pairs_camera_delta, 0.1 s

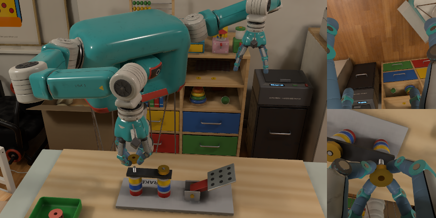R -75 124 892, 1 87 50, -83 -28 49, 22, tips 0 -18 121, 18 0 121, 0 18 121, -18 0 121. L 319 -164 1284, 1 87 50, -86 27 -44, 126, tips 0 73 123, 73 0 123, 0 -73 123, -73 0 123. Camera 684, -2 -87 -50

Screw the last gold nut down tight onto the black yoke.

R: position x=+0 y=+11 z=+6 grip=-15 thumb thumb_x=+0 thumb_y=+10 thumb_z=-5 index index_x=-16 index_y=-1 index_z=-8 middle middle_x=+0 middle_y=-16 middle_z=-9 ring ring_x=+16 ring_y=-1 ring_z=-8
